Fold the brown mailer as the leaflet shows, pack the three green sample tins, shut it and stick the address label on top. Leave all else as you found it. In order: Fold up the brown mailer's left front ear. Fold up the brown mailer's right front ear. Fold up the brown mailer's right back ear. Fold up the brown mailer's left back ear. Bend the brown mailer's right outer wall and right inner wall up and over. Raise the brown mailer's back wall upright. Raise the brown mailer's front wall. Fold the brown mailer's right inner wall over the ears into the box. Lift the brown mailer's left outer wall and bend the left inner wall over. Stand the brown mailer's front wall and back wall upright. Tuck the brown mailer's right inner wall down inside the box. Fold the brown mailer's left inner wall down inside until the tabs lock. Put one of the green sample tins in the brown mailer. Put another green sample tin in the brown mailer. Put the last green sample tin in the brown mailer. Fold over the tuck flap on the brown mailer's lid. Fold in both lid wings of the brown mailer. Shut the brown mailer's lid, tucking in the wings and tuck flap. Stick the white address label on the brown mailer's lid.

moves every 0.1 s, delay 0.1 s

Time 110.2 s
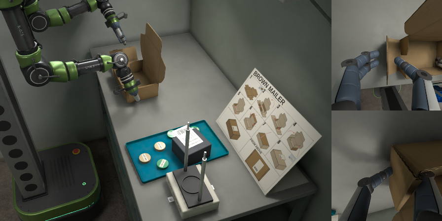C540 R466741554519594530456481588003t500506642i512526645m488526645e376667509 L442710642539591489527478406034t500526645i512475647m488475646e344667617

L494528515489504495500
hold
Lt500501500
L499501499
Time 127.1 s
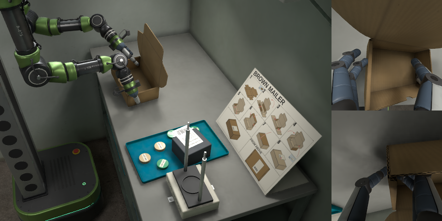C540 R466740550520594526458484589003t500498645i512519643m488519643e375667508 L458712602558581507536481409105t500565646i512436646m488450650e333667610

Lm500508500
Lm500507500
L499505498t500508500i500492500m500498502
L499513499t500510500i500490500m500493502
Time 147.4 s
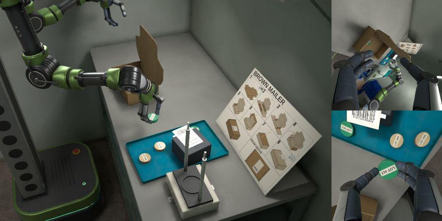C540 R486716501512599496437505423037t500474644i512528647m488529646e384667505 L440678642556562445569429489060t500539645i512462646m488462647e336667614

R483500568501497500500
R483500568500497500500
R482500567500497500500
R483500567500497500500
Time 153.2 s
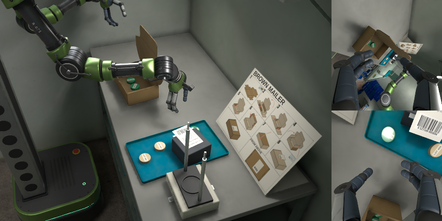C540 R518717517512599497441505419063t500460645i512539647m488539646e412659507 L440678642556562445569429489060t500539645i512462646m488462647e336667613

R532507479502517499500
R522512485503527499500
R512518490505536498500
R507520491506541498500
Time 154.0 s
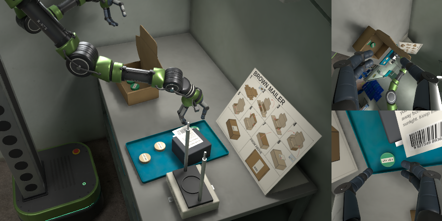C540 R531728505512599499403511478063t500460645i512539647m488539646e423653505 L440678642556562445569428489060t500539645i512462646m488462647e336667613

R500501497501505499500
hold
hold
hold
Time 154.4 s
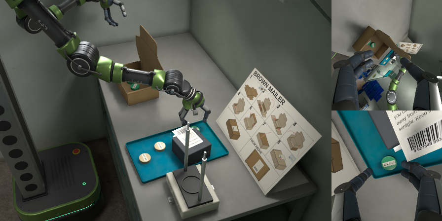C540 R532729503513599500402513486063t500460645i512539647m488539646e424653505 L440678642556562445569429489060t500539645i512462646m488462647e336667613

hold
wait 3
R499510501t500505500i500495500m500495500
R499521502500499501500
R499526502t500505500i500495500
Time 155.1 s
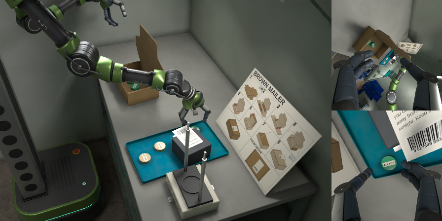C540 R532730503513599500402513486062t500460645i512539647m488539646e424652505 L440678642556562445569429489060t500539645i512462646m488462647e336667613

R499524501t500505500i500495500m500495500
R499521500t500505500i500495500
R499517500t500505500i500495500m500496500
R498511500t500505500i500495500m500496500
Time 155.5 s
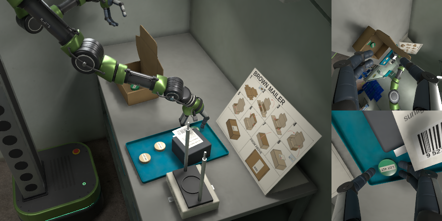C540 R532739504512599500402511485049t500467645i512533647m488533646e429649505 L440678642556562445569429489060t500539645i512462646m488462647e336667613

Rt500505500i500495500m500496500
Rt500505500i500495500m500496501
Rt500499500i500495500m500500501
Rt500504499i500498499m500498500
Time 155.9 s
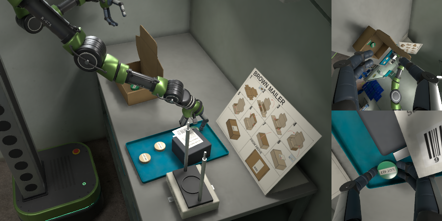C540 R532741504512599500402511485041t500471645i512528647m488530646e432647504 L440678642556562445569428489060t500539645i512462646m488462647e336667613

Rt500512497i500492498m500492499
R498493503500500499500t500521493i500487496m500485497
R495476507500500498500t500522493i500484496m500484497
R492459510t500521493i500483495m500483496
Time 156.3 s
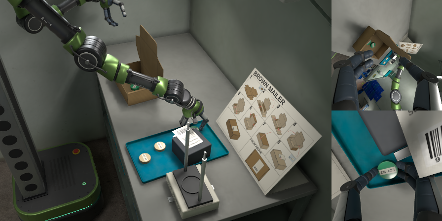C540 R532741504511599500402511485038t500473645i512528646m488529646e431647505 L440678642556562445569429489060t500539645i512462646m488462647e336667614

R490448511500499498500t500518494i500484496m500485496
R488449511500498498500
R487457511501497499500t500519493
R483469512501495500500
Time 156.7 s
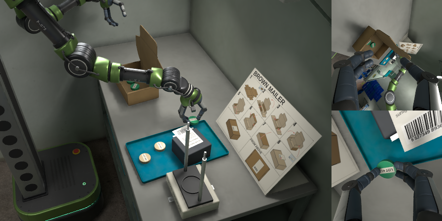C540 R530726508514599500402514484030t500477644i512523646m488525646e420655506 L440678642556562445569428489060t500539645i512462646m488462647e336667613

R477480516500492500500
R468488522500489500500
R459493528500486500500
R453496533500485501500
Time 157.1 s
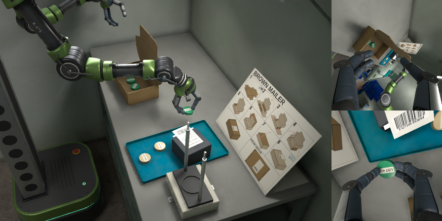C540 R522718513514599501404514476030t500477644i512523646m488525646e411660507 L440678642556562445569429489060t500539645i512462646m488462647e336667613

R449498535500484501500
R449499537500483501500
R449499537500483500500
R448499537500483501500
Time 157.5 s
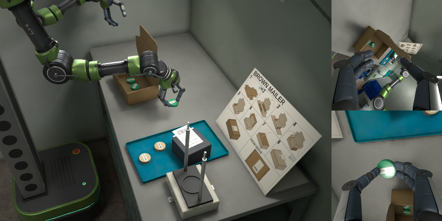C540 R506717525513599503410514458030t500477644i512523646m488525646e396664509 L440678642556562445569428489060t500539645i512462646m488462647e336667613

R448499537500484501500
R449499538500484501500
R450500540500485501500
R453500544500487501500
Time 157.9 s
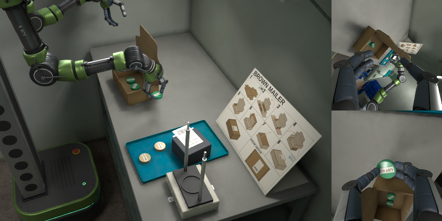C540 R488716538512599505420513442030t500477644i512523646m488525646e383667509 L440678642556562445569429489060t500539645i512462646m488462647e336667614

R458500549500489501500
R465502551500493500500
R473505551501496500500
R480510545
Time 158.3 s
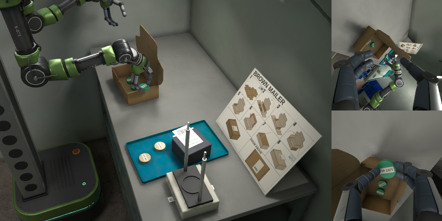C540 R474717554511599506428512431030t500477644i512523646m488525646e375667508 L440678642556562445569428489060t500539645i512462646m488462647e336667614

R485516537
R490525527500500501500
R493534518
R495540511
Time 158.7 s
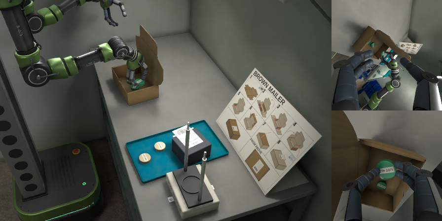C540 R468722568510599506429512430030t500477644i512523646m488525646e375667508 L440678642556562445569429489060t500539645i512462646m488462647e336667614

R496542505
R497537502
R499529501
R499519500
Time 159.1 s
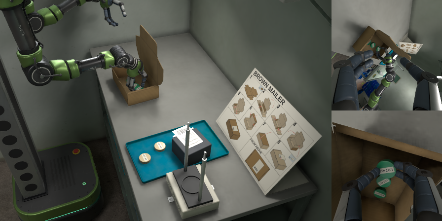C540 R467736571509599506429511430030t500477644i512523646m488525646e377667510 L440678642556562445569429489060t500539645i512462646m488462647e336667614

R499510500
R499504499
hold
hold
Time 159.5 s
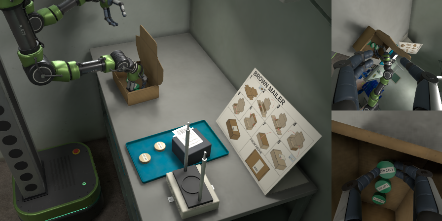C540 R467740571510599507429512430030t500477644i512524646m488525646e378667510 L440678642556562445569428489060t500539645i512462646m488462647e336667614

hold
R499502499498500502500t500510497i500493499m500493499 L519498487499501500500
R499501500496500504500t500499500i500499500m500499500 L538496475499501499500
R500501501496500505500t500498500i500501500m500501500 L551496466499501499500
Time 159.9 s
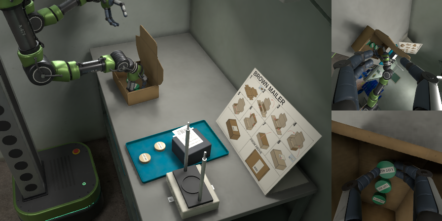C540 R467740571510599506429512430030t500477644i512524646m488526646e378667510 L443678640555562444569428489060t500539645i512462646m488462647e337667614

R500501502496500505500t500497500i500502500m500503500 L551497464499501499500
R500502501496500504500t500496501i500504500m500504500 L543500465
R499504501496500503500t500489501i500509500m500509500 L533503467
R498506500497500503500t500485502m500507500 L524508468
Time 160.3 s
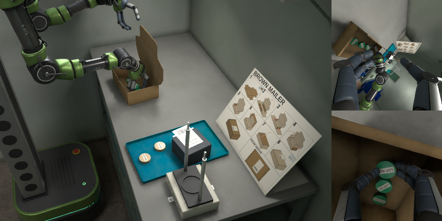C540 R468740572505600502429505430034t500476643i512527646m488529646e381667512 L460677628555561443568428488060t500539645i512462646m488462647e344666617

R498509499t500484502 L518511469
R498512499t500486502i500503500 L516514469
R500510499t500496501 L513514470500501497500
R499509499t500502500m500500501 L506513478503506486500
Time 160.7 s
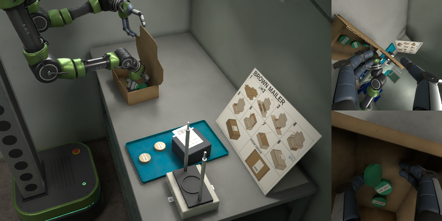C540 R467742573503600500429502430059t500459646i512535646m488536645e383667513 L467681617555561443568428488060t500539645i512462646m488462647e345666616

Rt500505500i500500501 L499512487507511473500
Rm500499502 L493511494510515465500
Rt500505499i500496500m500496501 L489511496512518462500
Rt500511498i500491500m500491500 L488512496514520462500
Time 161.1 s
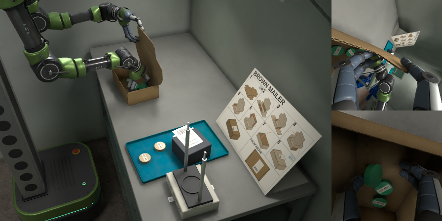C540 R468742573502600499429501430056t500462646i512535646m488536645e384666514 L466685612563548439542413474061t500541646i512463646m488462647e345666615

Rt500514497i500488499m500488499 L488516496515522464500t500498500
R499507498t500510498i500492499m500491500 L490524497514520471500t500496500i500501501m500502500
Rt500504500i500493500m500494501 L493530498512516479500t500492499i500503500m500505499
R500505499t500488503i500509503m500510503 L496537499507509490500t500487499i500505500m500508499
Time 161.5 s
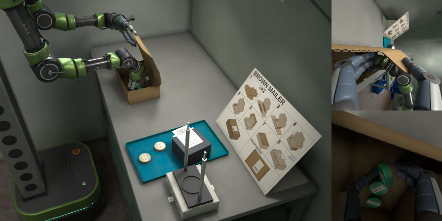C540 R467742572502600499429501430035t500475643i512527644m488526644e384666514 L462690611564533431498411455064t500545646i512466646m488463647e351665619

R500504499t500485503i500511503m500512503 L500541499500501500500t500481497i500507499m500510498
Rt500485502i500513503m500514503 L503543500493493512500m500507499
R498504497t500489501i500513502m500513503 L505539502489487519500t500495500i500493501m500493501
Rt500494500i500513502m500513503 L503529502491489518500
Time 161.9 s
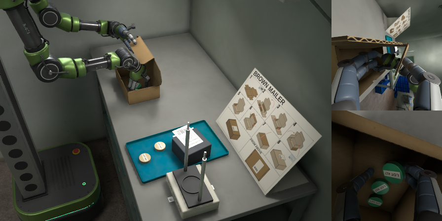C540 R468742573503600500429502430052t500461646i512530646m488530645e384666514 L463702611565532431499410457054t500543645i512472645m488472645e357663622

Rt500502500i500513502m500514503 L500519501495493511500t500493501
Rt500506499i500511501m500514502 Lt500491500
Lt500489500
Rm500513502 Lt500490500
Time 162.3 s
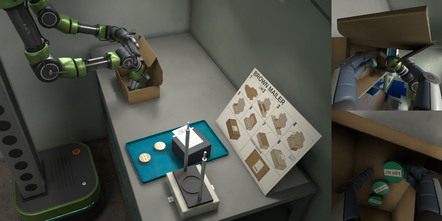C540 R468742573503600500429502430057t500461646i512538647m488533646e384667514 L463708612566535434513408464064t500544646i512463647m488463647e356664621

Ri500505501m500513502 Lt500490500
Ri500503501m500513501 Lt500490500
Ri500502501 Lt500491499
Ri500500501 Lt500491499
